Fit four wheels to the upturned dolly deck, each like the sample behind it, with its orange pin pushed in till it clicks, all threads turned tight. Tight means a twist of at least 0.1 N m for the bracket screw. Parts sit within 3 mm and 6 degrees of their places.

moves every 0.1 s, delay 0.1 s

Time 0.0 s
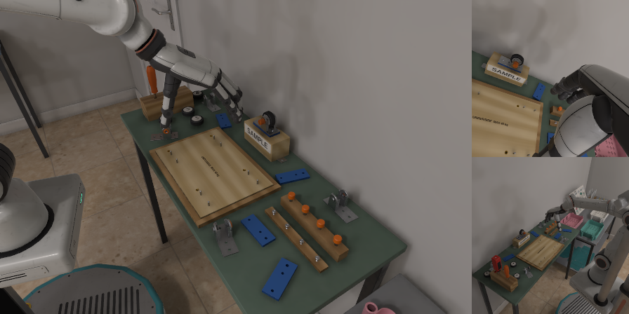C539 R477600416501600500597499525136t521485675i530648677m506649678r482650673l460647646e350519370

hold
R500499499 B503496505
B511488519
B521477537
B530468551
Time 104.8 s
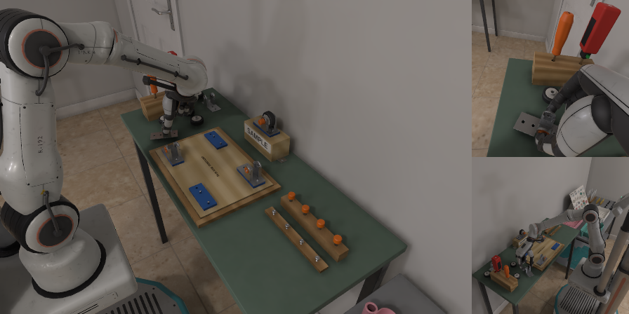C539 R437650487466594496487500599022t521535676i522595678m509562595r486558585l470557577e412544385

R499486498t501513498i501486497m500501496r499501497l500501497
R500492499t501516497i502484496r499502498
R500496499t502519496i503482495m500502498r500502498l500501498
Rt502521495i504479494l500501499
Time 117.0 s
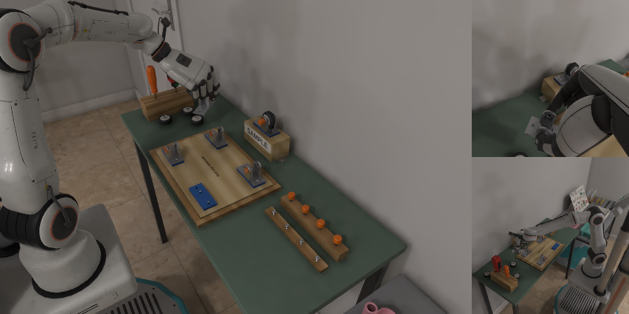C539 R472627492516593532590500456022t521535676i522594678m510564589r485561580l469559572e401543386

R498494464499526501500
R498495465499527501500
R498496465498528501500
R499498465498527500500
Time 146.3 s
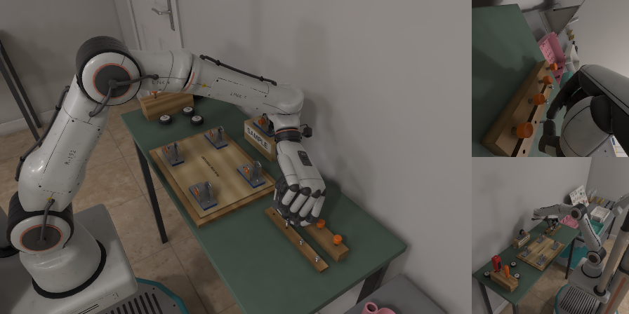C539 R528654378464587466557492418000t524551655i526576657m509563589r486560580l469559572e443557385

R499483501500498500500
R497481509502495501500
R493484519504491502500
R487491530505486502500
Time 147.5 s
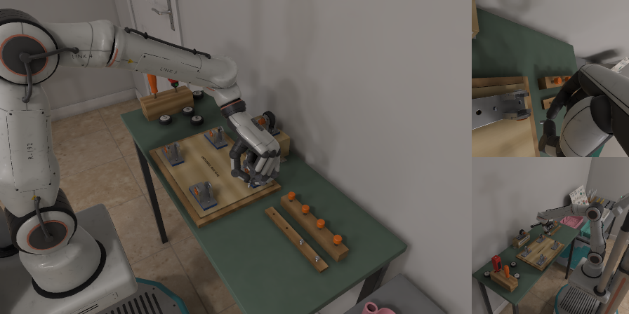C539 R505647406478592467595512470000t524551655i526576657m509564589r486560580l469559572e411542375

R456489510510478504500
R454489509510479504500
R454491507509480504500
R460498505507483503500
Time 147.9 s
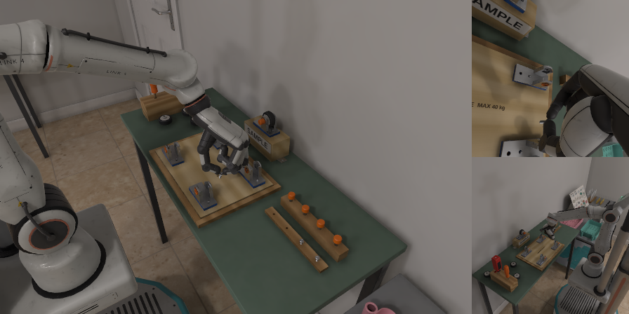C539 R486643411485595472598518506000t524551655i526576657m509564589r486560580l469559572e390540359

R467505504506487503500
R480512502504492503500
R491516500503496502500
R498511499
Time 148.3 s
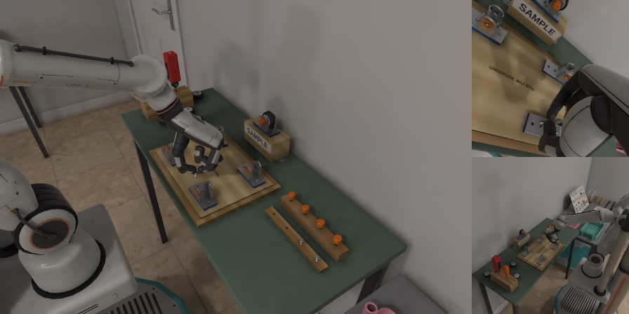C539 R472645413487596476594519528000t524551655i526576657m509564589r486560580l469559572e378542348

R500503499501500501500
hold
hold
hold
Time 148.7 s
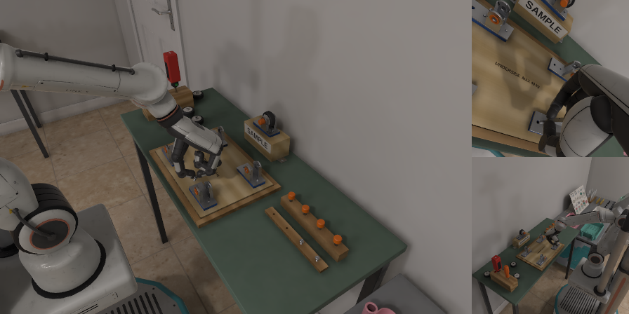C539 R471648413486597478593520529000t524551655i526576657m509564589r486560580l469559572e378542349

hold
hold
R501500499
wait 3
R499503500
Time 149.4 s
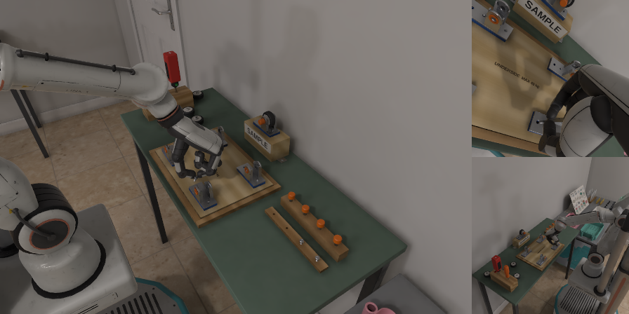C539 R471648413486597478594520529000t524551655i526576657m509564589r486560580l469559572e378542349

R499507500
R500507499
R501505499
R501504498
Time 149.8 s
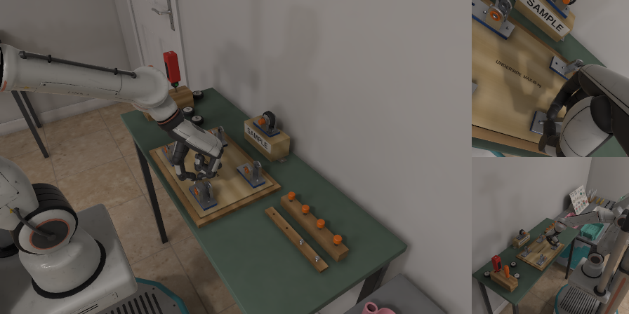C539 R471650413486597478594520529000t524551655i526576657m509564589r486560580l469559572e379542349

R501504498
R501504498
R502504498
R502503498
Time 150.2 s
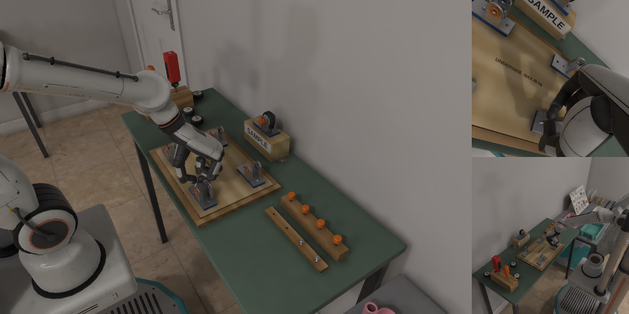C539 R471652412486597478593520529000t524551655i526576657m509564589r486560580l469559572e380541350

R501503498
R500502500497500497500
R498500502493500493500
R496499503490500489500
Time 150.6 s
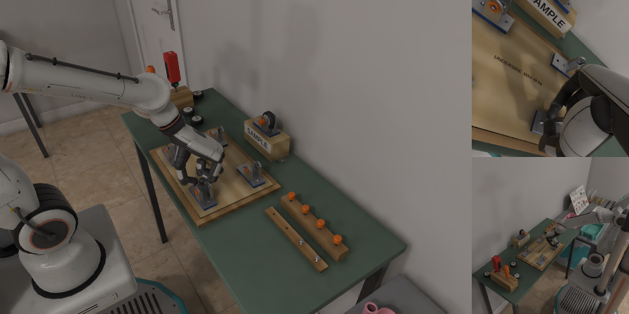C539 R472653412489596475594518528000t524551655i526576657m509564589r486560580l469559572e380541351

R496499503488500488500
R497500503488500488500
R498500503489500489500
R499500502493500493500
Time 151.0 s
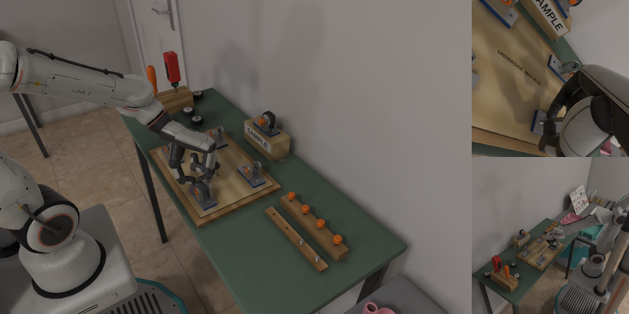C539 R471653413507591460596505526000t524551655i526576657m509564589r486560580l469559572e385541350

hold
hold
R500500499
hold
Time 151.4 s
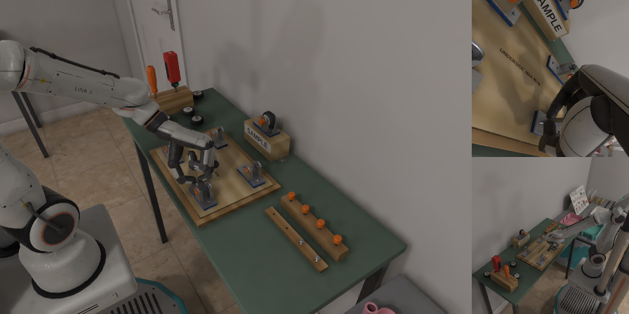C539 R471653413511589456597501526000t524551655i526576657m509564589r486560580l469559572e388540352

R500501499
R500502499
R500503499
R500503500
R500503500
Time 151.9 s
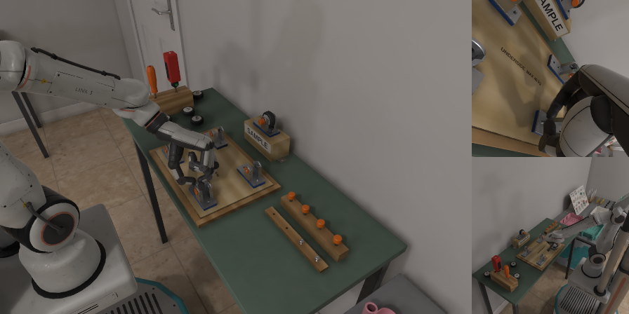C539 R471654413510589456597502526000t524551655i526576657m509564589r486560580l469559572e388540353

R500503500
R500502499
hold
hold
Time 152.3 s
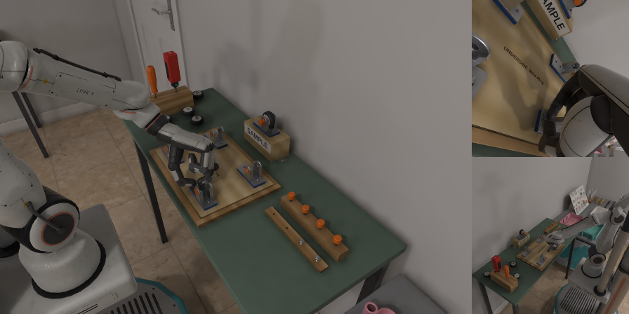C539 R471655413510589456597502526000t524551655i526576657m509564589r486560580l469559572e388540353

Rt501504499i501497499
R500499499t500501500i500499500
Rt500499500i500501500
R500498500t500498500i500502500
Rt500497500i500503500
R500497500t500494500i499509500m500499505r500498503l501498503
R500493499t500492500i498511500m500499508r500499505l501497508
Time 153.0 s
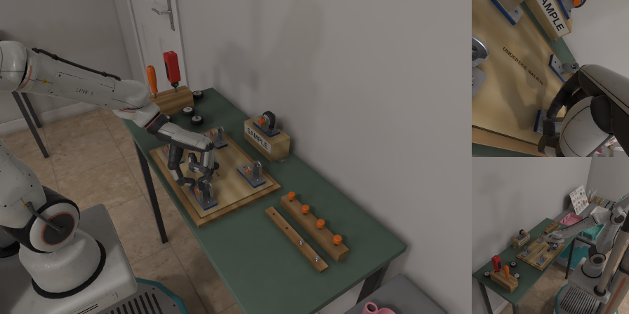C539 R471654413510589456597502526000t524549655i527578657m509564589r486560580l469559572e388540353

R500487499t500496500m500500508r500499505l500499506
R501480499500502500500m499500509r500498508l500499503
R504474498500504500500t500501499m499500503r500498507l500500502
R510472493499507500500m500500503r500499507l501500502
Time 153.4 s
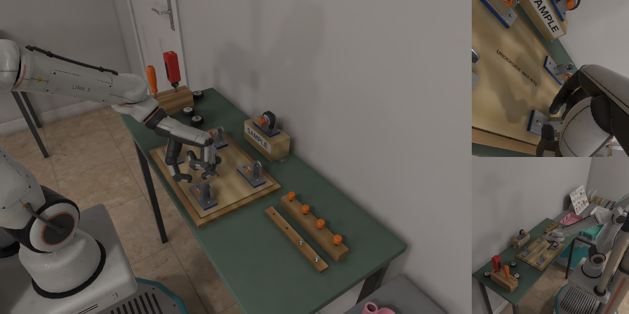C539 R471649413510589456597502525011t524543655i525589657m509563599r486558587l469557579e387541350

R518475487499511500500m500500503r500500503l501500502
R527484481499515499500r500500502l500500502
R535492475498518498500m500500503l500500502
R539500472497520498500m500500502l500500502
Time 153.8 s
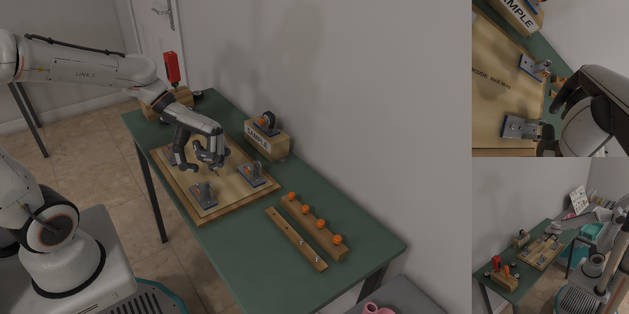C539 R478639408503589455600501509010t524544654i525589657m509562603r486557593l470556582e386540352

R539503471497520498500l501500502
R538504472497520498500
R538504472497521497500l501499501
R538505471497522497500
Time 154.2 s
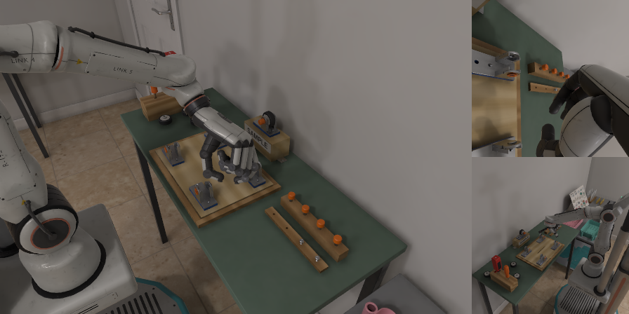C539 R495639396490588454598500478010t524544654i525589657m509562605r486557594l470556584e397539365

R537506471497521497500
R537508472497521497500
R537509472497520497500
R538512471497520497500
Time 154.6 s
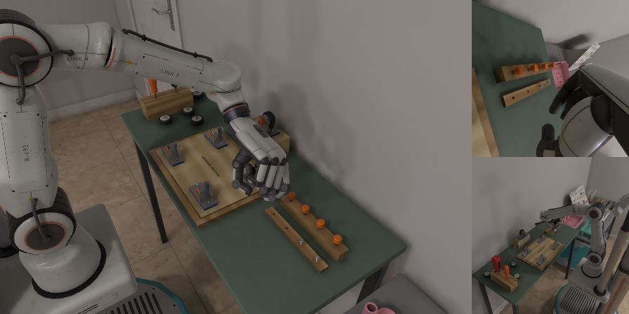C539 R511641384477587457585497447010t524544654i525589657m509562605r486557594l470555584e415543375

R537514470498519498500
R535515471498517498500
R532515474498514498500
R524513481498510498500
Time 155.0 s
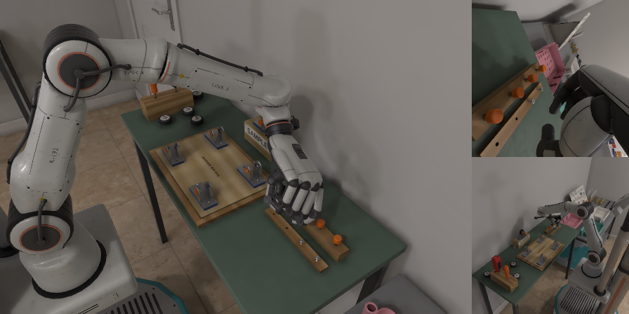C539 R528647372467587464566494425010t524544654i525589657m509562605r486557594l470555584e436552380

R516509486498506498500
R508504493499502499500
hold
hold
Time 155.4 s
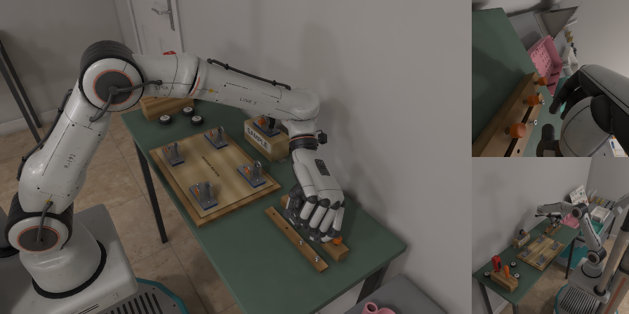C539 R536651367464587466557492418010t524544654i525589657m509562605r486557594l470555584e446558381

R499499500
hold
hold
R499499500
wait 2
R498505499
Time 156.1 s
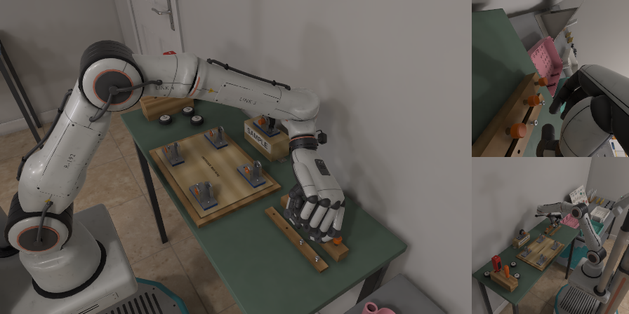C539 R536651367464587466557491418010t524544654i525589657m509562605r486557594l470555584e445558381

R498511498500501499500
R498514498
R499512499
R499509500
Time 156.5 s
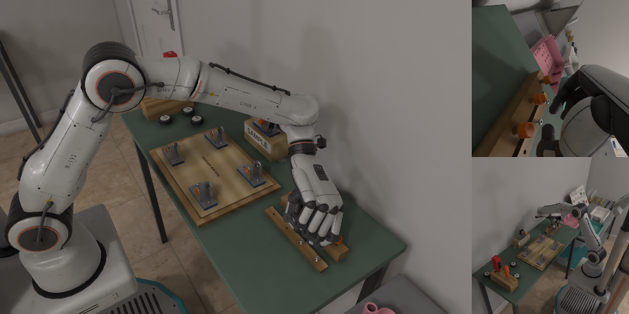C539 R535656366465587466556491418010t524544654i525589657m509562605r486557594l470555584e446559381

R499506500
R499503500
hold
hold
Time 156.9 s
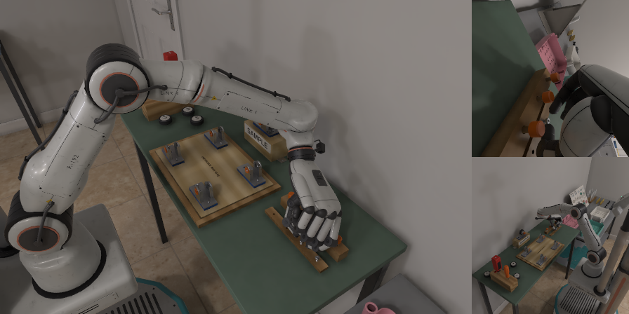C539 R535659366465587466556491418010t524544654i525589657m509562605r486557594l470555584e447559381

Rt500503500i500496499
Rt500505500i501494499
hold
Rt500503500i500495500
Rt500502500i500495500
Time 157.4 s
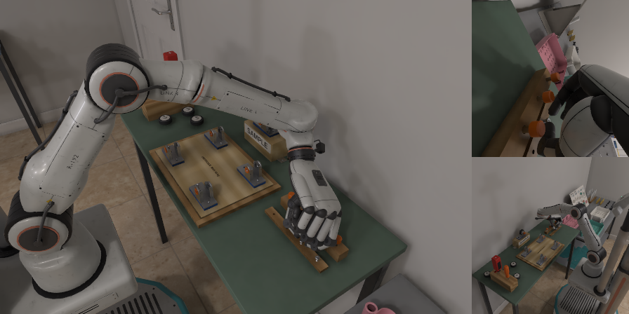C539 R535659366465587466556491418003t524548654i526584656m509562605r486557594l470555584e447559381

Rt500502500i500495500
Rt500503500i501495500
Rt500504500i501495500
Rt500504500i501495500
